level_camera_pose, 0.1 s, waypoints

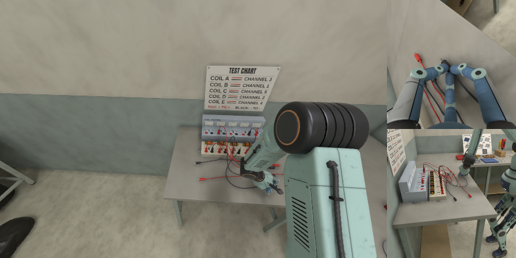R 407 675 317, 67 74 3, -74 67 -4, 7, tips 0 -17 147, 9 1 143, -9 1 143. Base. Camera 691, 0 66 75, 100 0 0
R602669329567574503426567496007t500500500i500500500m500500500 B500500500

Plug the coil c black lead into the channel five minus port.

R602669329567574503426567496006t500501500i483495489m517495489
